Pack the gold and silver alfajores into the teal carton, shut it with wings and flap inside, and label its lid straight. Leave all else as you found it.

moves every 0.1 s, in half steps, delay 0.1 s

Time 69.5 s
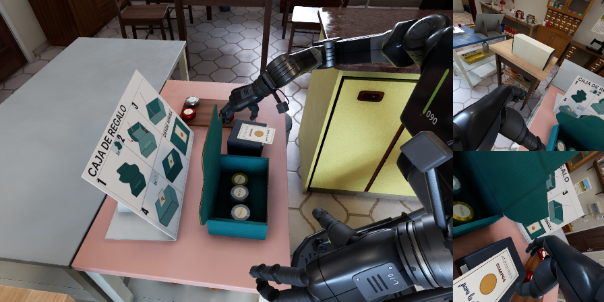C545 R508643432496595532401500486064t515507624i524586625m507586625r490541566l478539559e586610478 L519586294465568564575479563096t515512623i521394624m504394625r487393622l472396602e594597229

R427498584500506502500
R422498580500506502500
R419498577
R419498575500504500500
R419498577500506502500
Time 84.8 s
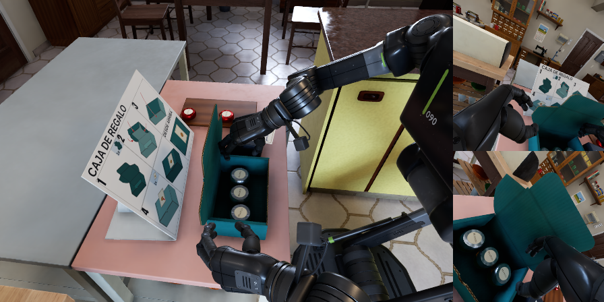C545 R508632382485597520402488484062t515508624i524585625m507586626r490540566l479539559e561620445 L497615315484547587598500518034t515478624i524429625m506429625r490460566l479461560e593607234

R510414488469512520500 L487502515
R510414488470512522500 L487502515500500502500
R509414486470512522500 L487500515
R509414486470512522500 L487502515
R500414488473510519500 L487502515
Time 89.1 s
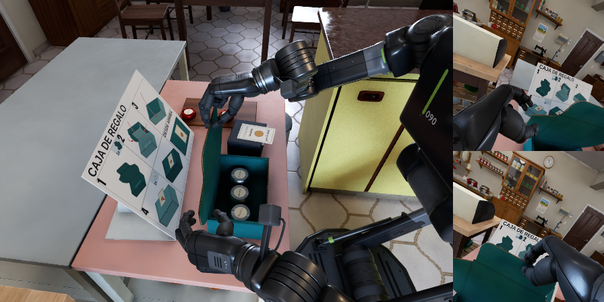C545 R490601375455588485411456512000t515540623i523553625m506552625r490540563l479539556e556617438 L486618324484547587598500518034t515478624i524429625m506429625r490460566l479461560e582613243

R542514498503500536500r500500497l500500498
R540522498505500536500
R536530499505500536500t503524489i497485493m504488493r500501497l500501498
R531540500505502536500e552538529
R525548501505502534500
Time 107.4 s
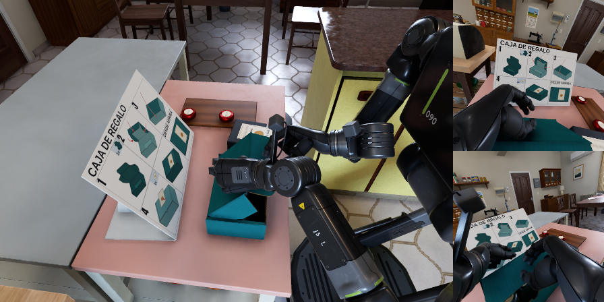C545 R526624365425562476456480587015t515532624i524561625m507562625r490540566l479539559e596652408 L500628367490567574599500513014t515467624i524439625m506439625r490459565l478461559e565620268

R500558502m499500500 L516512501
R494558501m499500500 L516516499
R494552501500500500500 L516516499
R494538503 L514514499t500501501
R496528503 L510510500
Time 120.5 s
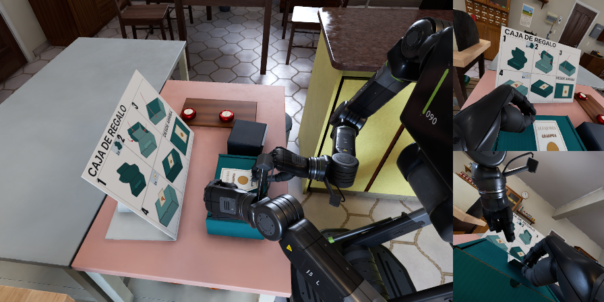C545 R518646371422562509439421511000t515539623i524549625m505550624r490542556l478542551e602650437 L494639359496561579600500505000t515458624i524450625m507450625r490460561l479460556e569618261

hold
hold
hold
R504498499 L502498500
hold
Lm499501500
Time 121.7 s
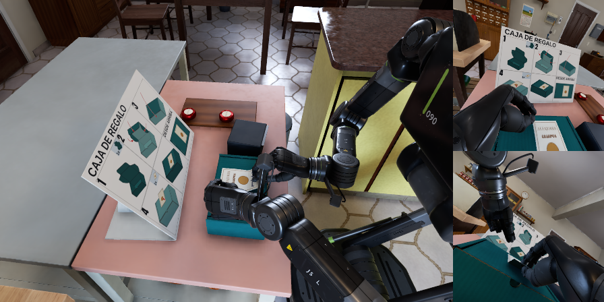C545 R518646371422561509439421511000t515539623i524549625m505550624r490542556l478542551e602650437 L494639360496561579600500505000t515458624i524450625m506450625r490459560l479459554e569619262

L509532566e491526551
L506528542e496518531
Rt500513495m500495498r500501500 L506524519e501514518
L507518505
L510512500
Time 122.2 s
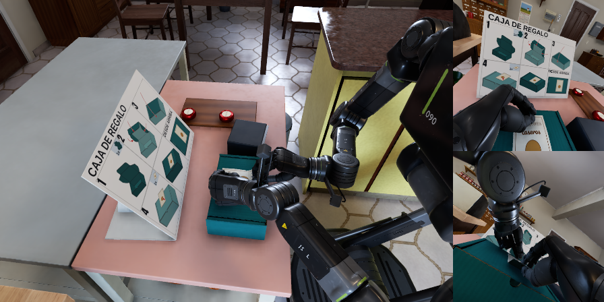C545 R518647371422562509439421511000t515539623i524549625m505550624r490542556l478542551e602650436 L495647373496561579600500505000t515458624i524450625m506450625r490459560l479459554e567625272

L518512499
L526512497
L530512496
L534512495
L536512495
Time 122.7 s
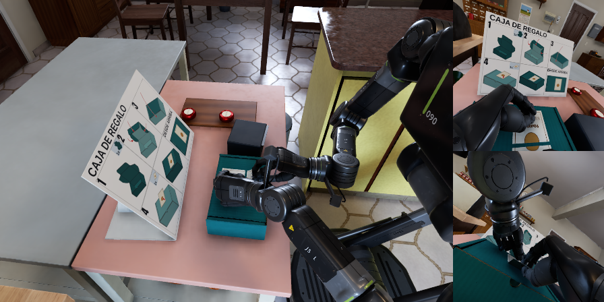C545 R518646371422561509439421511000t515539623i524550625m506550624r490543556l478542551e602650437 L499647373495561579600501505000t515458624i524449625m507448625r490459560l479459554e570627271

L536512497
R500496502 L524514497498502498500
R498494502 L508520498
L494526499
R498494500 L488530500
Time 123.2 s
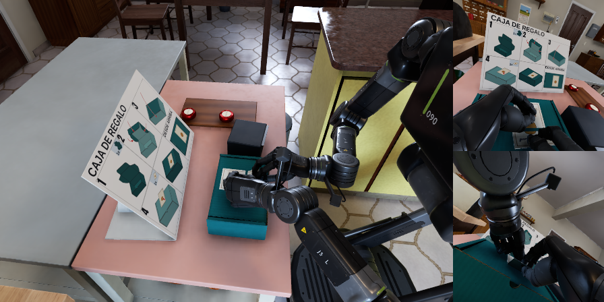C545 R518646371422562509439421511000t515539623i524549625m506550625r490543556l478542551e602650437 L505647373496560580600502504000t515458624i524449625m507449625r490459560l479459554e573629269

R496494501i497492497m500494497 L489530498
L493530497
Ll500500501
hold
hold
R500496502t500507498i499495499m500497499 Lt500495499
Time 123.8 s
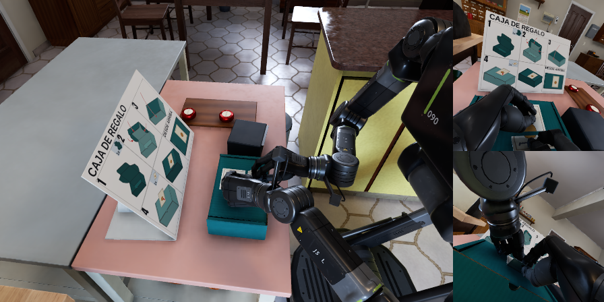C545 R518646371422562509439421511000t515539623i523549625m506550625r490543556l478542551e601650436 L503648373496560580600502504000t516459624i524450625m506454622r490459560l479460555e572629270

Rt500501500i501500500m500499500 Lt500495498m500496503
Rt500499500i500501500m500501500
Rt500499499i500503500m500502499
R498498500t499499499m500503500 Lt500496498
Rt499499499i500503500m500504500 L499530494m500496503
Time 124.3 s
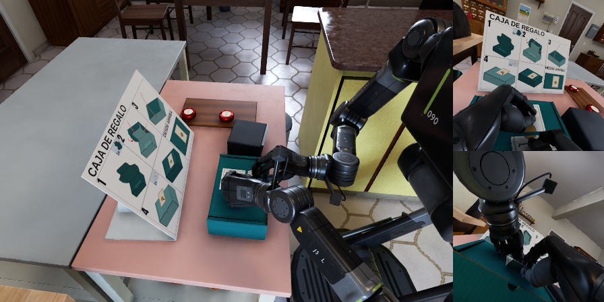C545 R518645372422561509439421511001t516536624i523551625m506552624r490543556l478542551e601650437 L503648373496560580600502504000t516459624i524450625m506455621r490459560l479460555e572629270

Rt499495500i500510501m500508501r500499502l500498503
Rt499494500i500509500m500508500r500498506l500499503
Rt499494500r500500505l500499503
Rt499496500m500502500r500499503l501498504
Ri501501500r500500502
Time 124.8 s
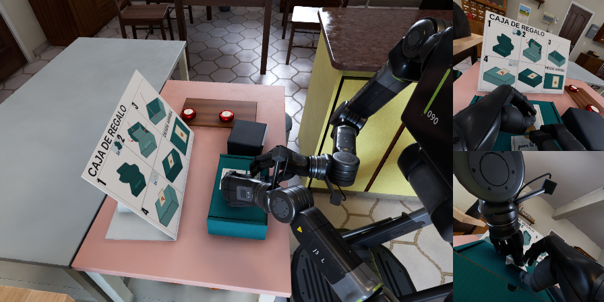C545 R518645372421561509440421511018t515528624i523561625m506561625r490542561l478541554e601650437 L503648373496560580600502504000t516460624i524450625m506455621r490459560l479460555e572629270

Rr500500502l501499503
Rr500500502
Rr500500502l500500502
Rt500501500r500500502
Rt500502501r500500502l500500502 Lt501496499
Rr500499501
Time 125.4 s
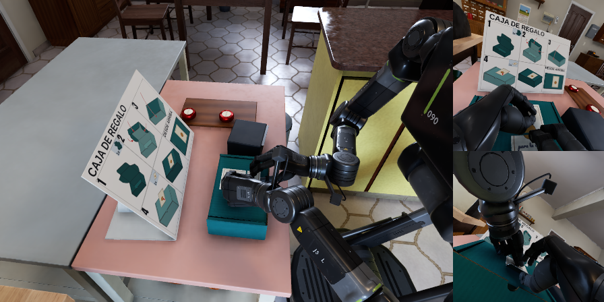C545 R518645372421561509440421511020t515527624i524561625m506561625r490541565l478539559e601650437 L503648373496560580600502504000t516460624i524450625m506455621r490459560l479460555e572629270

Rr500499501
Rt500501500
hold
hold
R498500500 Lt500496499
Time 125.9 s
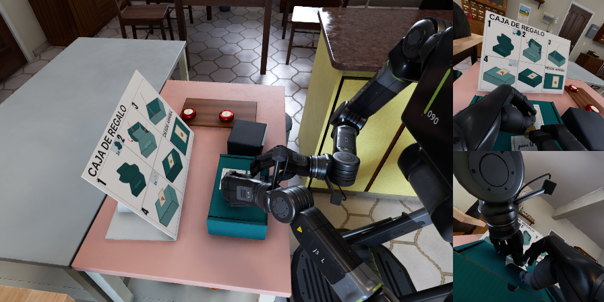C545 R518645372422561509440421511017t515529625i524561625m506561625r490540566l478539560e601650437 L503648373496560580600502504000t516460624i524450625m506455621r490459560l479460555e572629270

R500500500
R504500499
R506500499
R510498498
R514496497t499501499
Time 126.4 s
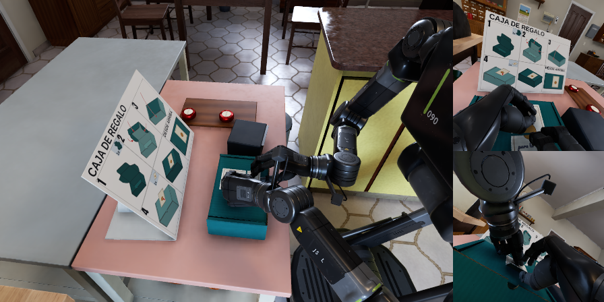C545 R519645372422561509440421511018t515528625i524561625m506561625r490540566l478539560e602650437 L503648373496560580600502504000t516460624i524450625m505455621r490459560l479460555e572629270

R518494497
R526492495
R529494494 Lm500495504
R524498495t500502500
R524498495t500503500
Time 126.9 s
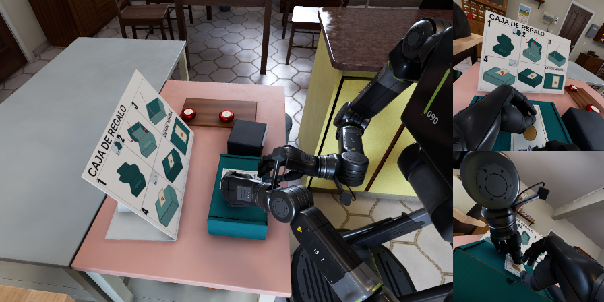C545 R524644371421561509440421511017t515530624i524561625m506561625r490540566l478539560e605651437 L503648373496560580600502504000t516460624i524450625m505455621r490459560l479459555e572629270

R518498497e507500503
R508500498
hold
hold
hold
hold
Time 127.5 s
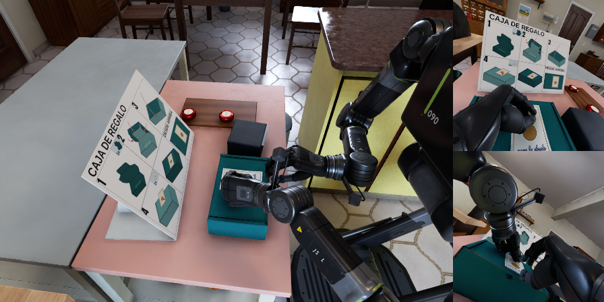C545 R528644370421561509440421511014t515532624i524561625m506561625r490540566l478539560e607651437 L503648373496560580600502504000t516460624i524450625m505455621r490459560l479459555e572629270

R496502499
R494502499
R494502499
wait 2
R498498502t500499500i500501500m500502500 L501528494
R511490516t500493500i500507500m500507500 L513520491
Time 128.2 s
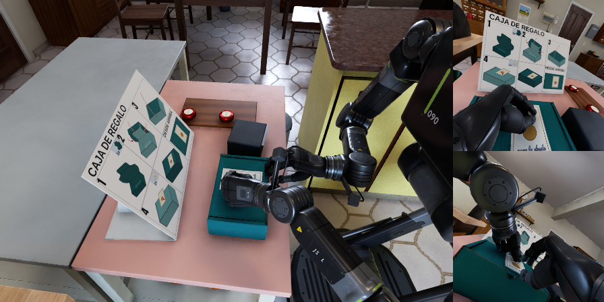C545 R528644370421561509440421511014t515532624i524561625m506561625r490540566l478539560e606651437 L503648373496560580600502504000t516460624i524450625m505455621r490459560l479459555e572629270

R523480534t500487500i500512500m500512500 L526510489497500496500
R527474554i500511500m500511500 L537510489
R525472566 L541512492
R524474573e519468576 L542512494t501497499m500503499
R521474575 L540512494
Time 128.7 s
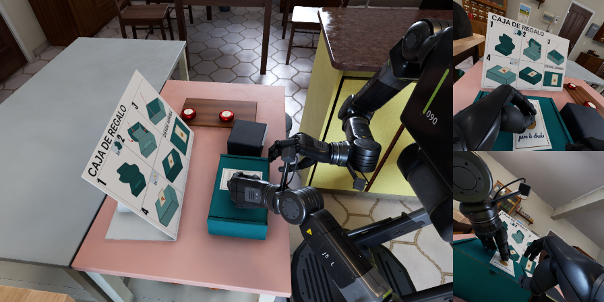C545 R533640380422562508439421511039t515520624i524574625m506574625r490540566l478539560e611648447 L509647372496561579600501504000t515459624i524450625m506448625r490459560l479459555e576630267

R519474576 L534510495e517504484
R520476570 L529510494
R512484542 L526510495t501497499m500503499
L524508495
L524508495
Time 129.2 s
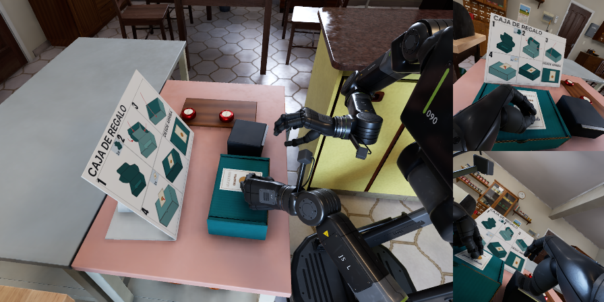C545 R538634398422561508439421511040t515519624i524574625m506574625r490540566l478539560e616638465 L517648371496561579600501504000t516458624i524450625m506449625r490459560l479459555e580632265

L521508494
L513508495
R500500500
hold
Lt501496499
hold
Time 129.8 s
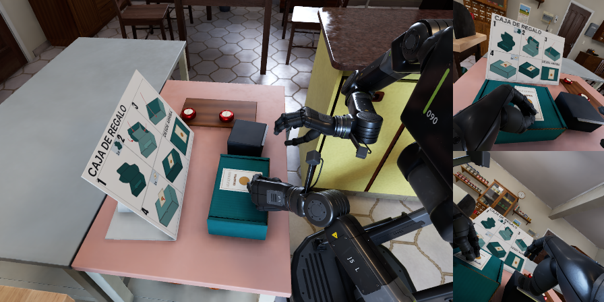C545 R538634398422561509439421511040t515519624i524574625m506574625r490540566l478539560e616638465 L521648370496561579600501504000t516458624i524450625m507449625r490459560l479459555e583633263

hold
hold
R500500500
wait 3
L502484498t501499499i499500500m499501499r499500501
L498462492t501509500i501491501m500491500r500500502l500500502
L497448474t501519501i502480502m501483501r500499503l500502503
L499454451t500521501i500479500m500479500r500499503
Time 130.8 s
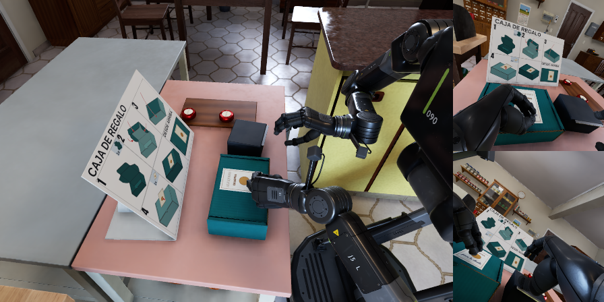C545 R538634398422562509439421511040t515519624i524574625m506574625r490540566l478539560e617638465 L521643369497561579600500504003t516462624i524445626m506444625r490459562l479460556e581632263

L500456429i499485499m500485500r500500502l500501503e509450433
L504456414500502500500
L504454407r500501501
L502456408t499501500r500501501
L503456410
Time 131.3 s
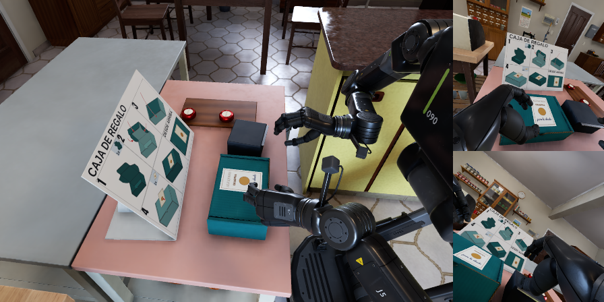C545 R538634398422561508439421511040t515519624i524574625m506574625r490540566l478539560e617638465 L521632349497561579600500504040t516481624i524426625m507426625r490459565l478461560e585619246

L502458416r500501501
L502472447
hold
hold
hold
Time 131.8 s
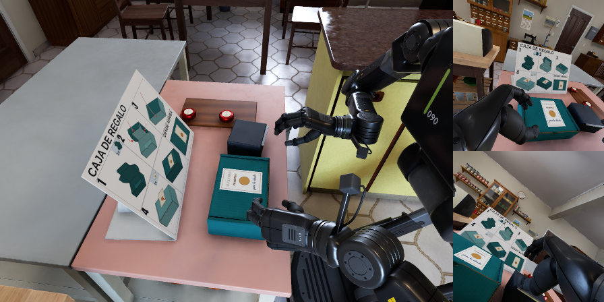C545 R539634398422561509439421511040t515519624i524574625m506574625r490540566l478539560e617638465 L522625335497561579600500503040t515481624i524426625m507426625r490460566l478461560e593606233

hold
R500498500
L498502498
L496502501
hold
hold
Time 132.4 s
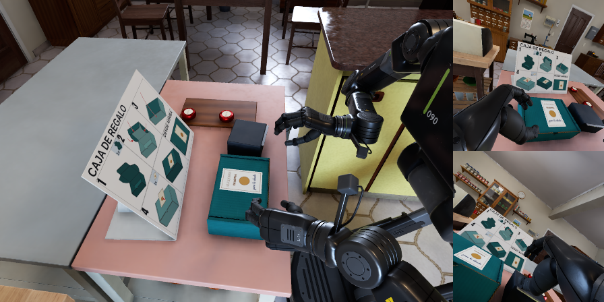C545 R539633398422561509439421511040t515519624i524574625m506574625r490540566l478539560e617638465 L521625335497561579600500503040t515481624i524426625m507426625r490460566l478461560e593606234

hold
hold
L500500500
hold
hold
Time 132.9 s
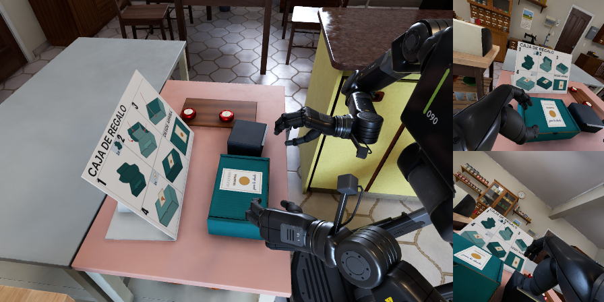C545 R539633398422561509439421511040t515519624i524574625m506574625r490540566l478539560e617638465 L521625335497561579600500503040t515481624i524426625m507426625r490460566l478461560e593606234

hold
hold
hold
hold
hold
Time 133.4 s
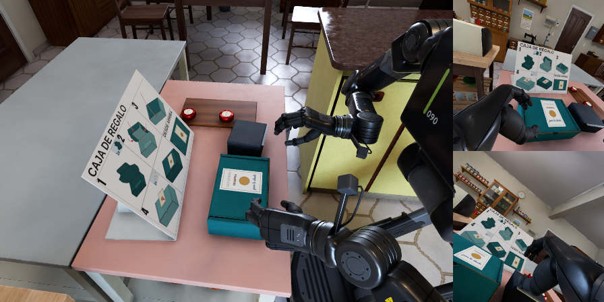C545 R539633398422561509439421511040t515519624i524574625m506574625r490540566l478539560e617638465 L521625335497561579600500503040t515481624i524426625m507426625r490460566l478461560e593606234

done
